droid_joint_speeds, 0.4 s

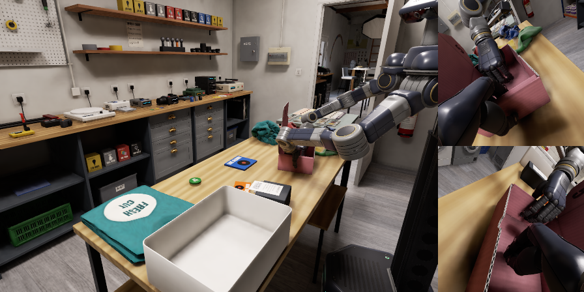R joints 49 62 -107 86 91 -44 -49, 443 -91 816, 1 1 -100, 20 98 1, 0, tips 12 44 123, 20 49 124, 4 49 124, -12 51 121, -28 53 109. L joints 35 60 -93 68 110 -61 -71, 460 41 838, -14 -15 -98, 3 99 -16, 13, tips 15 -36 122, 21 -64 124, 4 -64 123, -13 -63 121, -28 -65 109. Torso joints 615. Base. Camera 383 1221 1336, 36 -87 -33, -92 -38 -1

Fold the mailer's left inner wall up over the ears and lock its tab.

[0.01, 0.00, 0.00, 0.01, -0.01, 0.00, 0.00, 1.00, 0.000, 0.000, 0.000, 0.000, 0.000, 0.000, 0.000, 0.000, 0.000, 0.000, 0.000, 0.000, 0.000, 0.000, 0.000, -0.03, 0.00, 0.03, -0.08, 0.07, -0.10, -0.06, 0.99, 0.005, -0.042, -0.018, -0.002, 0.025, -0.009, 0.001, 0.013, -0.005, 0.001, 0.005, -0.001, 0.000, 0.005, 0.000, 0.001, 0.000, 0.000, 0.000]
